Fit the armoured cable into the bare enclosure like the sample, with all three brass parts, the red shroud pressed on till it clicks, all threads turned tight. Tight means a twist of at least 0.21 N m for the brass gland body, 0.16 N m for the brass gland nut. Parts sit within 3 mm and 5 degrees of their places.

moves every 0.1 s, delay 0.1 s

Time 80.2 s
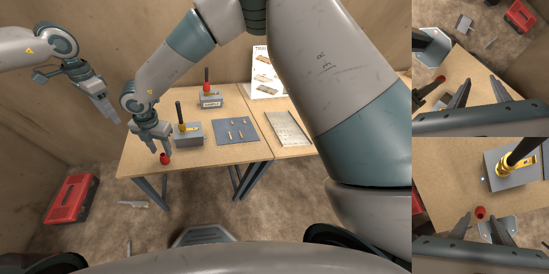C551 R459620327500600500596500473054e529503330 L411594352500600500418500557056e356527288

R501538500e494536514
R501532499e497534514
R502523499
R501513499
R501506498500500500500
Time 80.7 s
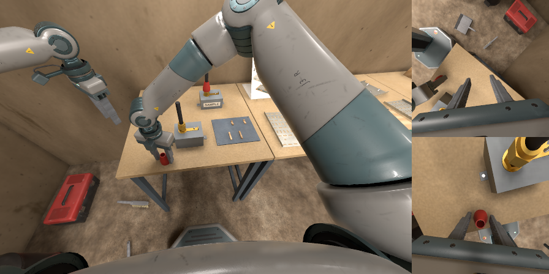C551 R459632326500600500596500473054e527513333 L411594352500600500418500557056e356527288

hold
hold
hold
R501499500500500500460
R501499499500500500460
R501499499500500500460
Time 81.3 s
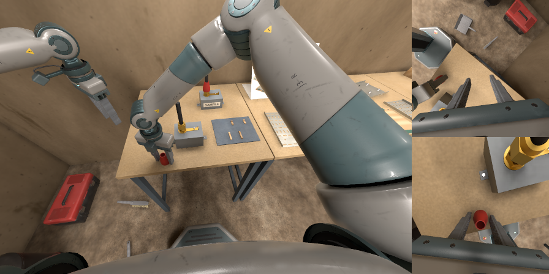C551 R459633326500600500596500473045e527514334 L411594352500600500418500557056e356527288

R501499499500500500490
R501499499500500500490
R501499499500500500490
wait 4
R501484500
R502469500
R502450501
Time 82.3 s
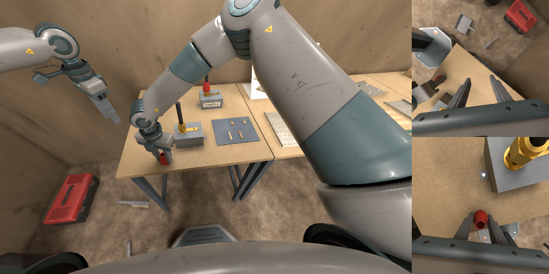C551 R459629327500600500596500472041e528512333 L411594352500600500418500557056e356527288

R503438502
R505432505
R507429508
R509430512
R511431516
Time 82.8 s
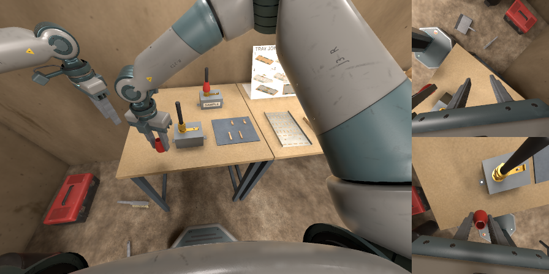C551 R460607329500600500596500473041e535501331 L411594352500600500418500557056e356527288

R514434521
R517437526
R522442533
R525448539
R528457544
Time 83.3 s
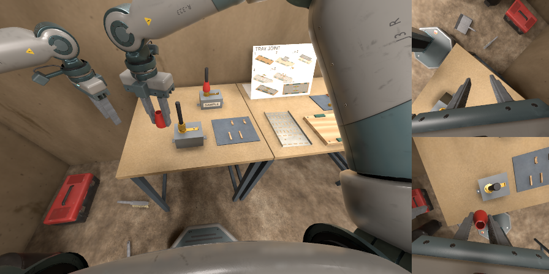C551 R467580340500600500596500473041e549491328 L411594352500600500418500557056e356527288

R529466546
R527478542
R523488535
R516499522
R509505512
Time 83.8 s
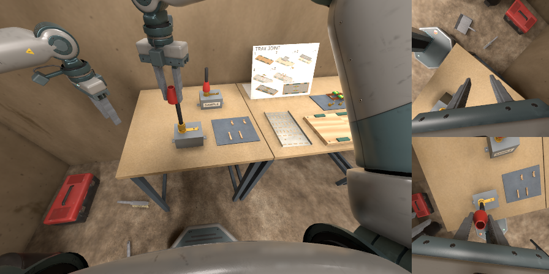C551 R477572356500600499596500473041e557492329 L411594352500600500418500557056e356527287

R504506504
hold
hold
hold
hold
R501507499
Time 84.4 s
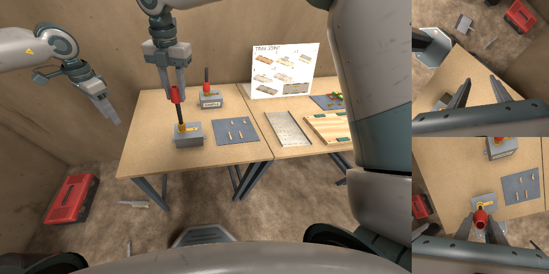C551 R478573357500600500596500473041e557493330 L411594352500600500418500557056e356527287

R501514499
R501523499
R501529499
R502532499
R502533499e496514507
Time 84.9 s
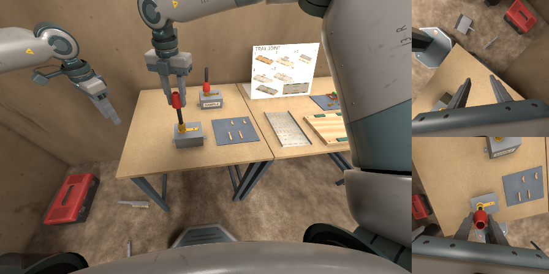C551 R478581357501600500596499472041e557495331 L411594352500600500418500557056e356527287

R502535498
R501538499
R501540499
R501540499
R501533499
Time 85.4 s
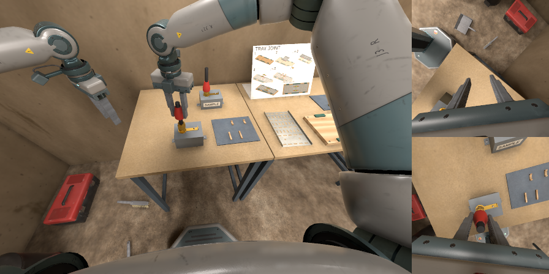C551 R478597357501600500596499473041e555503335 L411594352500600500418500557056e356527287

R501524499
hold
R501506498
R501501498
hold
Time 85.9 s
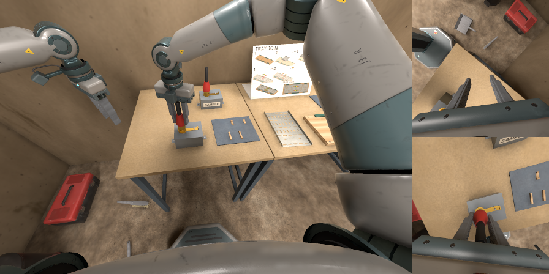C551 R478604357500600500596500472041e555506336 L411594352500600500418500557056e356527287

hold
R501500499
R501502499
R501504499
R501506499
R501509499
R501511499
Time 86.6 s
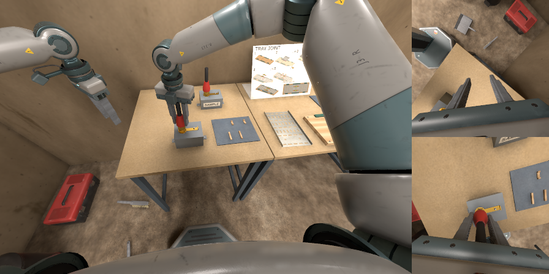C551 R478605357500600500596500472041e554507337 L411594352500600500418500557056e356527287

R502512499
R502512499
R502513499
R502516499
hold
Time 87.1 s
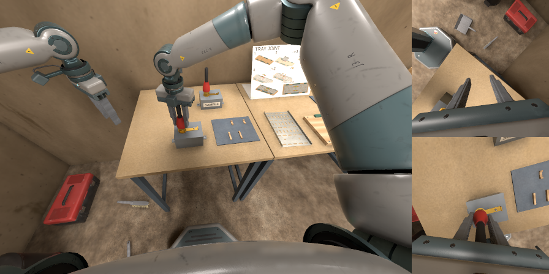C551 R477607358500600501596500473041e554508338 L411594352500600500418500557056e356527288

R501516499
hold
hold
hold
hold
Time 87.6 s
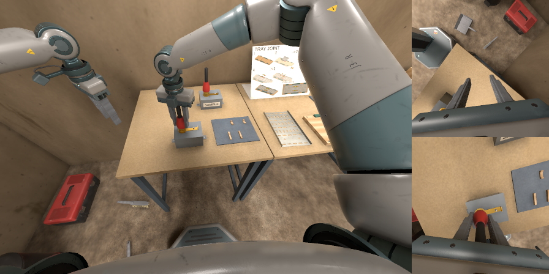C551 R477608358500600500596500473041e554509339 L411594352500600500418500557056e355527289

R501514499
R501515499
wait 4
R501509499
R501504499
R501500499
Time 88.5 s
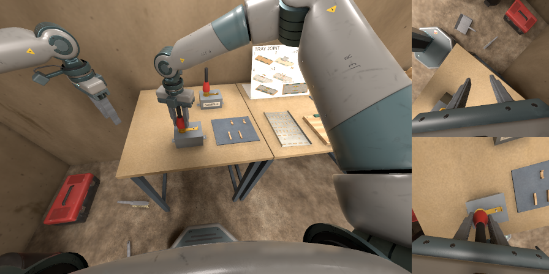C551 R477609358500600500596500473041e554509339 L411594352500600500418500557056e355527288

R501497499
hold
R501496499
hold
hold
R501496499500500500527
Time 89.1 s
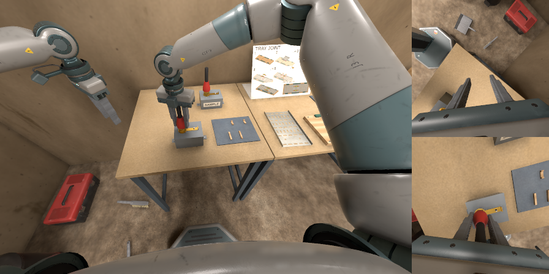C551 R478608357500600500596500473041e554508337 L411594352500600500418500557056e356527287

hold
hold
hold
R501499499
R501487499
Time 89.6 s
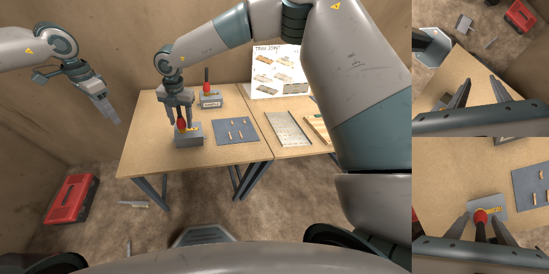C551 R478608357500600500596500473068e554508337 L411594352500600500418500557056e356527287

R501473499
R502455498
R504444498
R506437497
R509434497
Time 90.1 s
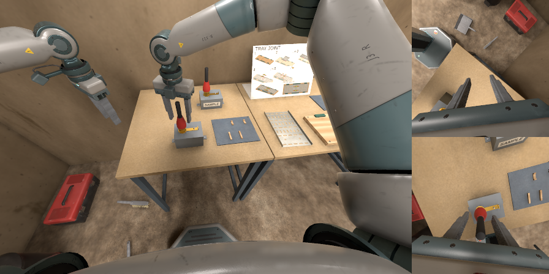C551 R478597357500600500596500473068e556502335 L411594352500600500418500557056e356527287

R514434495
R519437493e518470483
R527446491
R533458489
R534478489
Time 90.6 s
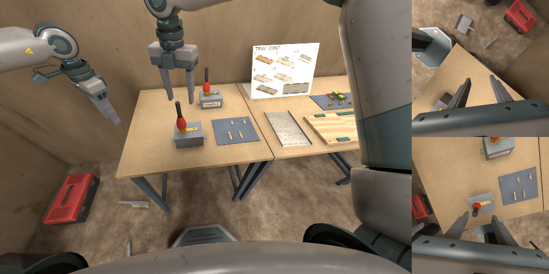C551 R483572355500600501596500473068e563490328 L411594352500600500418500557056e356527287

R530495491
R521508493
R512512496
R505510497
hold
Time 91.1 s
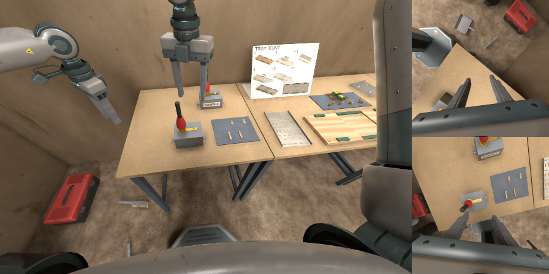C551 R493569352500600500596500473068e573487326 L411594352500600500418500557056e355527288

hold
hold
R501500499
R501500499
hold
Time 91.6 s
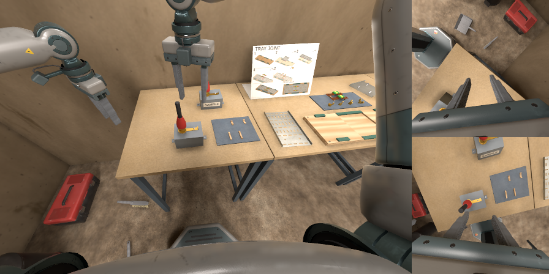C551 R493570352500600500596500473068e573488326 L411594352500600500418500557056e355527287

hold
hold
hold
hold
hold
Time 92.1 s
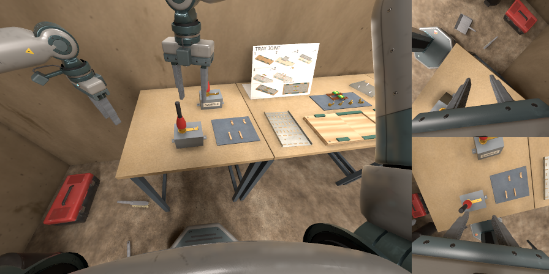C551 R493570352500600500596500473068e573488326 L411594352500600500418500557056e356527287

done
